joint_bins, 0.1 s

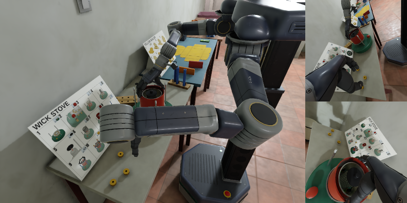R joints 17 79 -98 101 48 -61 55, 445 66 184, 0 0 -100, 78 62 0, 96, tips 17 -26 116, 22 120 116, 5 119 119, -12 114 117, -28 109 99. L joints 81 81 -73 60 111 -103 -91, 404 492 263, 0 0 -100, -25 97 0, 39, tips 15 -20 124, 23 -73 126, 6 -74 126, -10 -40 65, -21 -39 60. Torso joints 631. Base. Camera 265 828 700, 18 -78 -59, -98 -20 -4

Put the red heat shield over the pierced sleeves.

129 129 129 129 129 127 128 255 128 128 128 128 128 128 128 128 128 128 128 128 128 128 128 128 128 128 128 128 128 128 104 128 128 128 128 128 128 128 128 128 128 128 128 128 128 128 128 128 128 128
